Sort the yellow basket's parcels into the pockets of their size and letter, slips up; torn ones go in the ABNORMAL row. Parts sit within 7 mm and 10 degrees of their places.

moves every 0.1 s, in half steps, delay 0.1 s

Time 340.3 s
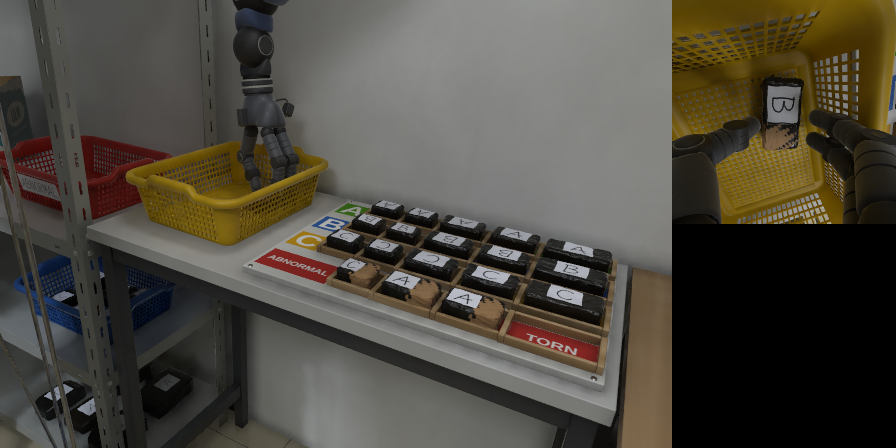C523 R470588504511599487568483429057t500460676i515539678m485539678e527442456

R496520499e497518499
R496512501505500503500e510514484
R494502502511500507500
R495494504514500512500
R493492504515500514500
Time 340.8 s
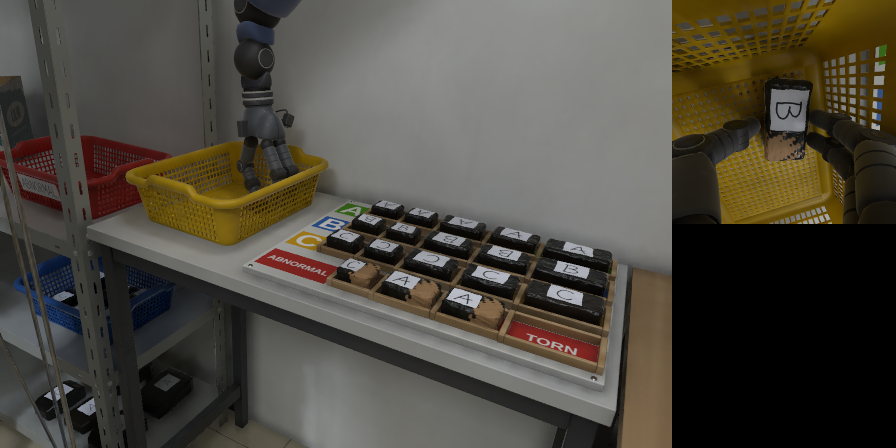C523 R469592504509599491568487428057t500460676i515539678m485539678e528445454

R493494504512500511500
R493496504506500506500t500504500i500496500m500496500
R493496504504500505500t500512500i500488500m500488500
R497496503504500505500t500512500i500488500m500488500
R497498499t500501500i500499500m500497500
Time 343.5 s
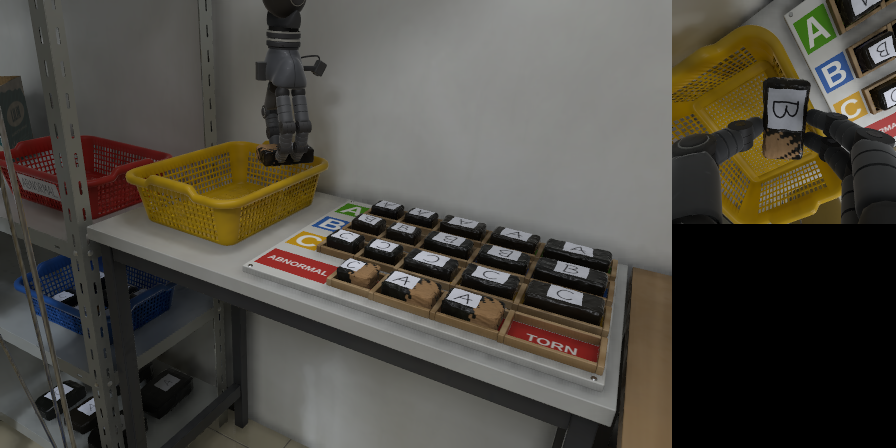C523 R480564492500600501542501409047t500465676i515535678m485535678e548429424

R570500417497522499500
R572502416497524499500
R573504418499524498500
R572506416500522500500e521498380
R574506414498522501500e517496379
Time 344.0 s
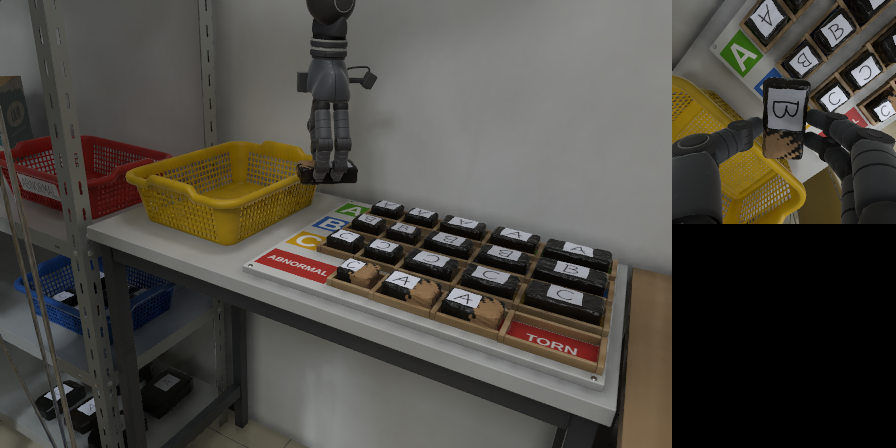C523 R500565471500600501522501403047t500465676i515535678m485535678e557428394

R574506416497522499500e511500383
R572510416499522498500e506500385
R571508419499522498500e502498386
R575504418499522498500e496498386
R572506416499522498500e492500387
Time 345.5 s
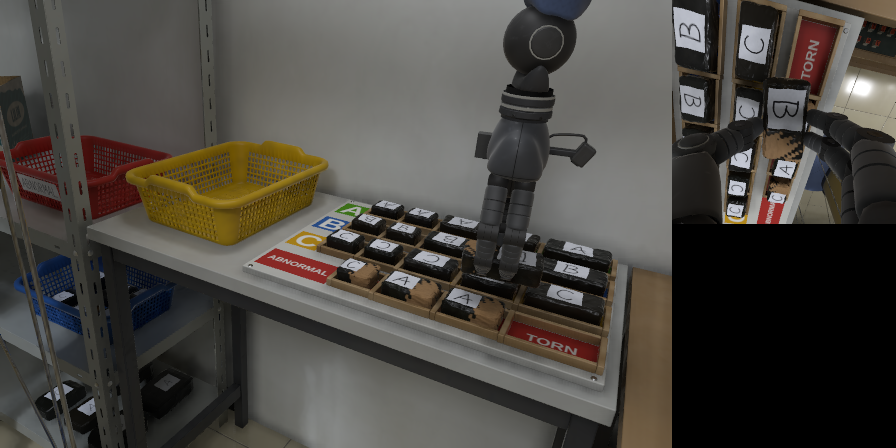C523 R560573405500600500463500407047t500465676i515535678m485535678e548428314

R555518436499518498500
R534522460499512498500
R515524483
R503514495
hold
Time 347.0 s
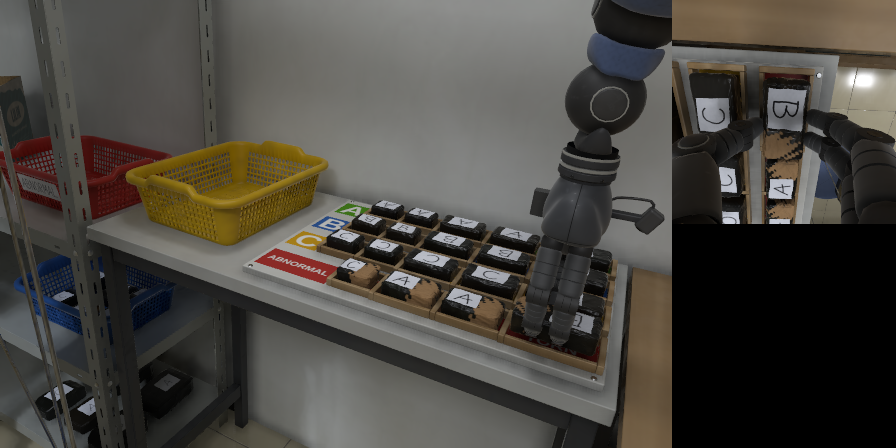C523 R572587391500600500450500413047t500465676i515535678m485535678e547431310

R496506501t500499500i500499500m500499500
Rt500499500i500502500m500502500
Rt500498500i500503500m500503500
Rt500497500i500504500m500504500
hold
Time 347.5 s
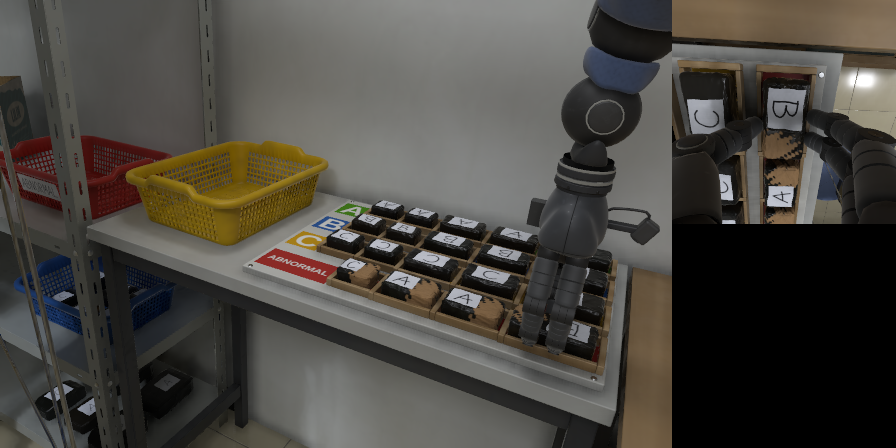C523 R572589392500600500450500413051t500463676i515537678m485537678e547431312

Ri500501500m500501500
R498488501t500499500
R498472501
R497450499
R495432497
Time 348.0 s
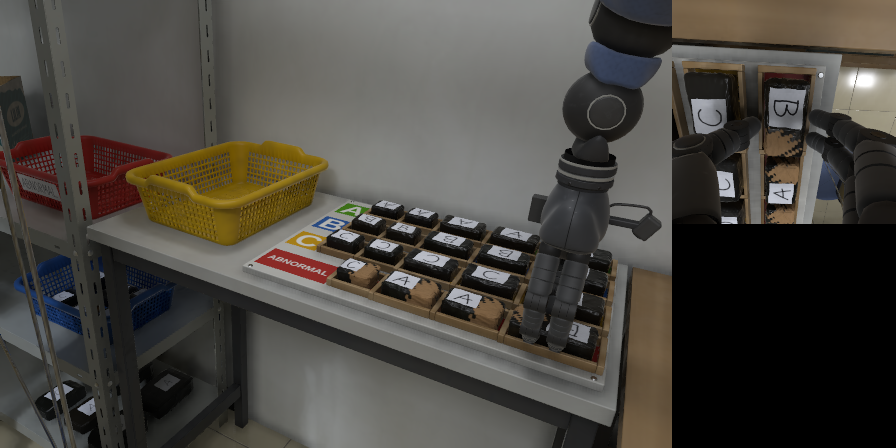C523 R572587392500600500450500413056t500460676i515539678m485539678e547431310

R494414494t500491500i500508500m500508500
R489402487t500483500i500517500m500517500
R487396479t500480500i500520500m500520500
R483396474499500503500
R481402472
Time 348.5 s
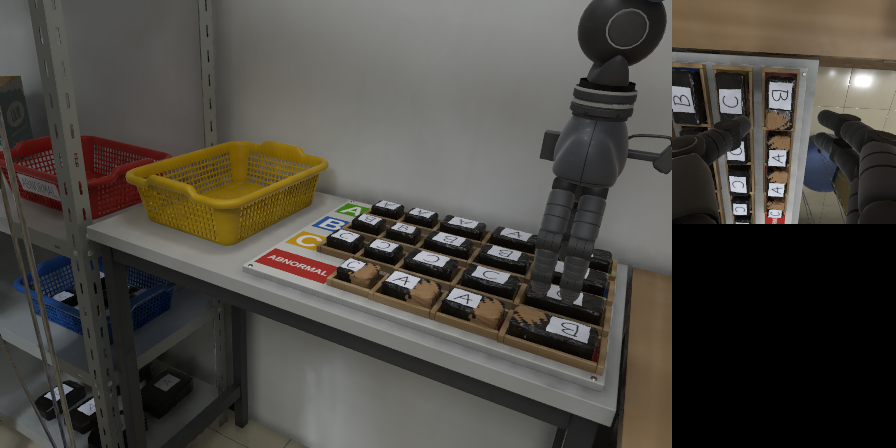C523 R571565389501600501450501413086t500445677i515553678m485553678e540426297

R484412476
R486430481e474502464
R489450487e482504476
R493470492e490504488
hold
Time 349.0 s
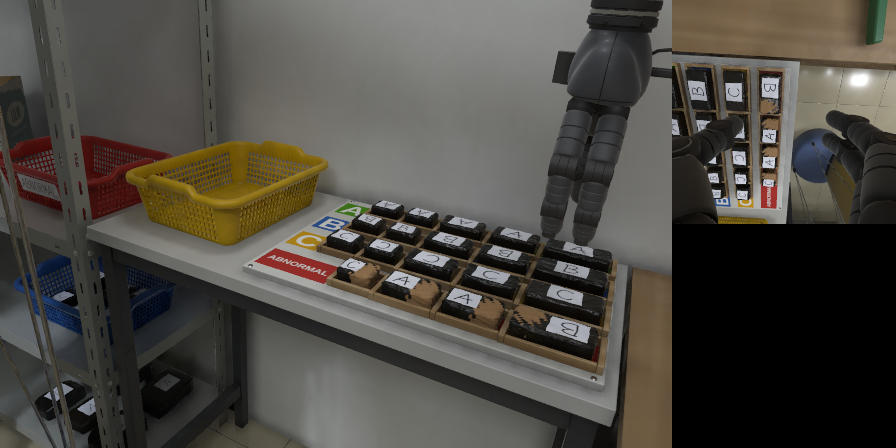C523 R567546383500600501450501413099t500438677i515560678m485560678e532426286

hold
hold
hold
hold
hold
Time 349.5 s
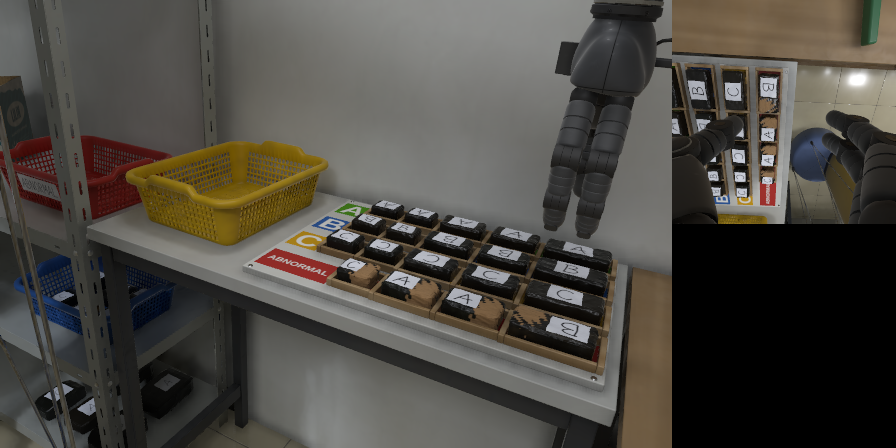C523 R567544382500600500450500413099t500438677i515560678m485560678e532426285

hold
hold
hold
hold
hold
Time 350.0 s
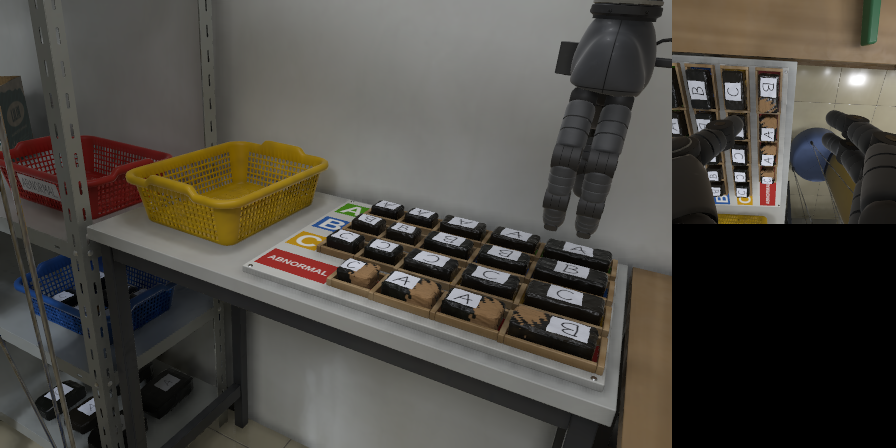C523 R567544382500600500450500413099t500438677i515560678m485560678e532426285

done
